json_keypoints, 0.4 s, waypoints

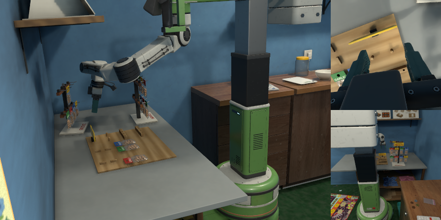R 762 -162 984, 22 -9 -97, -13 -99 7, 64. Base. Camera 899 1550 1459, -29 -91 -29, -95 31 -6
{"arm": {"points": [735.8, -150.3, 1101.0, 767.5, -120.1, 981.7, 756.6, -203.0, 987.3]}, "base": [0.0, 0.0, 0.000]}

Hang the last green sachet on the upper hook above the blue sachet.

{"arm": {"points": [740.8, -41.9, 1043.0, 716.4, -4.2, 924.1, 712.9, -87.8, 927.8]}}
